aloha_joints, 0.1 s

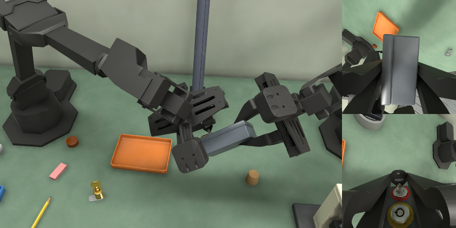R joints 57 23 69 38 81 41, 231 16 206, -44 44 -78, -7 85 52, 21. L joints 48 -3 104 38 55 -24, 268 82 225, -8 -67 -74, 82 38 -43, 33. Camera 661 -17 654, -71 -6 -70, -9 100 0
[0.842, -0.058, 1.814, 0.668, 0.958, -0.426, 0.51, 0.989, 0.409, 1.208, 0.667, 1.405, 0.716, 0.32]

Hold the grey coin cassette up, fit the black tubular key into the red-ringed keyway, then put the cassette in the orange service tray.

[0.842, -0.058, 1.814, 0.668, 0.958, -0.423, 0.36, 0.989, 0.410, 1.208, 0.666, 1.405, 0.714, 0.24]
